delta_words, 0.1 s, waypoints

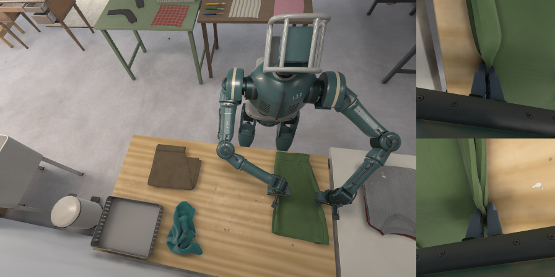R 253 1218 221, 14 99 -3, -98 14 16, 7. L 463 1220 180, -13 99 4, -94 -13 30, 4. Base. Camera 2035, -10 90 43, 99 11 0

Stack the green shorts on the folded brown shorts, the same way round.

R left 2 down 3 tipaway 1 tipleft 2 close 2 L right 4 down 1 near 1 ccw 1 tipright 2 close 4 B500500500
